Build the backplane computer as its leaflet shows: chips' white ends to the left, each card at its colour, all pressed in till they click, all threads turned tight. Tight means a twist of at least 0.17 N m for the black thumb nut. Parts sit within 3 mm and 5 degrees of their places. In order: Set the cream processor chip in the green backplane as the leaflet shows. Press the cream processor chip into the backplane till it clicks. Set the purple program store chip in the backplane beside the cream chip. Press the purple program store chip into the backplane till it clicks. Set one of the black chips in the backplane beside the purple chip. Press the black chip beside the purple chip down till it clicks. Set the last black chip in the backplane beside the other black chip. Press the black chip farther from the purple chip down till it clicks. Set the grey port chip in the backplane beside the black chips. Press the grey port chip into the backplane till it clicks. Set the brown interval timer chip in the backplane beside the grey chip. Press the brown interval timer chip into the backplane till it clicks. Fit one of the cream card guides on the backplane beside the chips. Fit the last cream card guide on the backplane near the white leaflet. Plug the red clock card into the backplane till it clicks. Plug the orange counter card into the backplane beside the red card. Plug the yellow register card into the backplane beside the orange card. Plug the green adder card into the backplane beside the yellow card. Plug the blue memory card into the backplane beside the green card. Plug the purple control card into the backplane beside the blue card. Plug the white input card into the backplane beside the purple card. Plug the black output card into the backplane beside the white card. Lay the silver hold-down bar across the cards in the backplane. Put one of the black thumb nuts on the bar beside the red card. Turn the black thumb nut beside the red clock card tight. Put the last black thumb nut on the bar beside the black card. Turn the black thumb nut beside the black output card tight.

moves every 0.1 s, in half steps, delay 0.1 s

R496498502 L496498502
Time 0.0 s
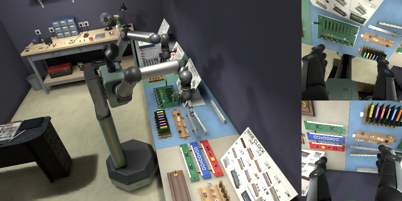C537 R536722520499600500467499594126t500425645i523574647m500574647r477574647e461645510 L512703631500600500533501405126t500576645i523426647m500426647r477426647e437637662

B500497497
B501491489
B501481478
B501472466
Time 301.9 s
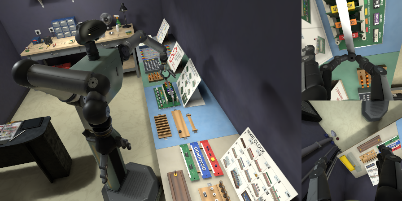C537 R454654370499600501533499594126t500425645i523574647m500574647r477574647e390577409 L506768702500600500403500523017t500518644i523408638m500484646r477408637e465644660

L496498497500610500500i500507504r500507504
L496498497502610499500i500506504r500507504
L496498496502612499500i500506503r500506503
L496498497500610500500r500506503
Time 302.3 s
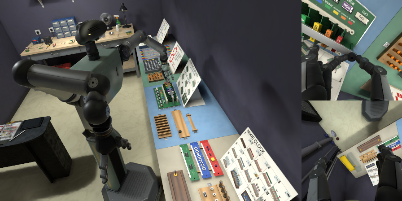C537 R454654370499600501533500594126t500425645i523574647m500574647r477574647e390577409 L506768702500600500450500587017t500518644i523415642m500484646r477416642e465644660

L496498497500612500500i500502501r500505503
L496498497500610500500i500503501
L496498497500610500500
L495498498502612499500
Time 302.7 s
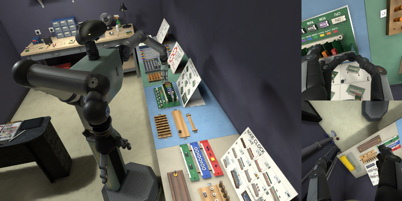C537 R454654370499600501533499594126t500425645i523574647m500574647r477574647e390577409 L506768702499600500529500596017t500518644i523420644m500484646r477421645e465644660

L495498498502612499500
L495498498500610500500
Re502500499 L496498500500610500500e496506502
L496498500500610500500
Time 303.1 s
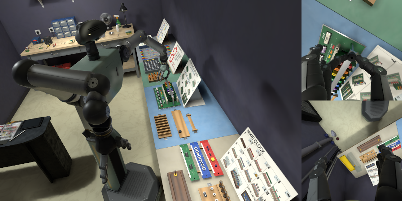C537 R454654370499600501533499594126t500425645i523574647m500574647r477574647e390577409 L506768702500600500591501543017t500518644i523422645m500484646r477422645e465643660

L496496500502614499500
L496498500502612499500
L496498502500610500500
L496496502500610500500
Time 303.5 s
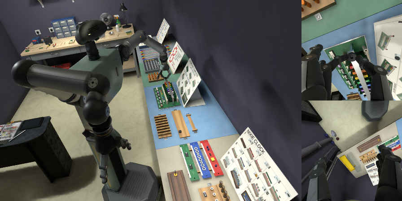C537 R454654370499600501533499594126t500425645i523574647m500574647r477574647e390577409 L506768702500600500593500463017t500518644i523422645m500484646r477422645e465644660

L498496501501610497500
L498496501501610497500
L498496501502594499500t500488495m500518493
L498496501500552500500t500498499m500503499
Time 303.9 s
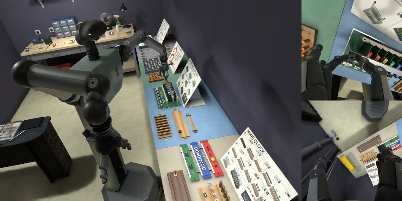C537 R454654370499600501533499594126t500425645i523574647m500574647r477574647e390577409 L506768702500600500536500407017t500519644i523422645m500484646r477422645e465644660

L498494501500516500500t500501500m500499500
hold
hold
Lt500500499m500499500
Lt500502500m500497500
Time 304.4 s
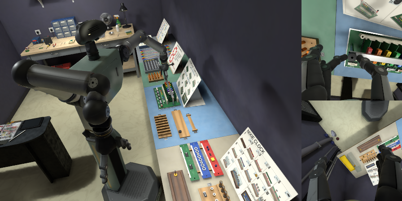C537 R454654370499600501533499594126t500425645i523574647m500574647r477574647e390577409 L506767702500600500523500403022t500521645i523422645m500482646r477422645e465644660

L497498499500488500500t500503500
L497498499500450500500
L496500497500412500500t500501500
L496500497500394500500i500489494m500499500r500489494
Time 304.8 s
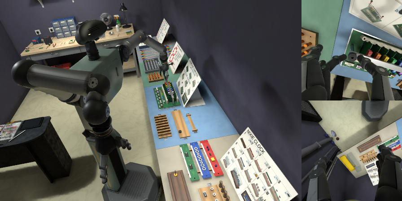C537 R454654370499600501533499594126t500425645i523574647m500574647r477574647e390577409 L506767703500600500547500411027t500524645i523422645m500479646r477422645e465644660

L496498497500392500500t500501500i500484491m500498500r500486492
L496496497500392500500i500484490r500486492
L496496497500390500500i500486490r500487491
L496498497499388498500i500490493r500489491
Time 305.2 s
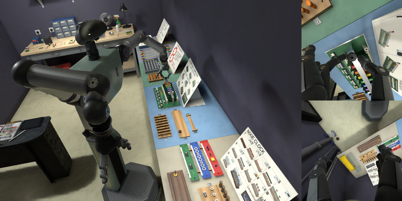C537 R454654370499600501533499594126t500425645i523574647m500574647r477574647e390577409 L506767702499600500596501472029t500524645i523407636m500478646r477408638e465644660

L496498497499392498500r500491493
L497498499498392501500i500496497
L499498498498394501500
L498498496500392500500r500499499
